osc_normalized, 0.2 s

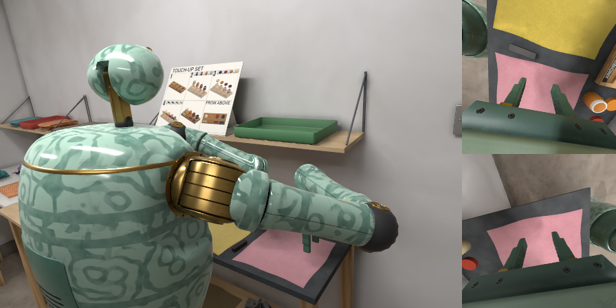R 456 -242 71, 0 0 -100, -100 0 0, 51. L 458 -48 78, 0 1 -100, 100 0 0, 51. Base. Camera -304 -580 613, 74 61 -28, 61 -79 -9

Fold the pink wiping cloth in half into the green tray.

[0.042, 0.008, -0.157, 0.000, 0.000, 0.000, 0.07, 0.027, -0.012, -0.190, 0.000, 0.000, 0.000, 0.07, 0.000, 0.000, 0.000]
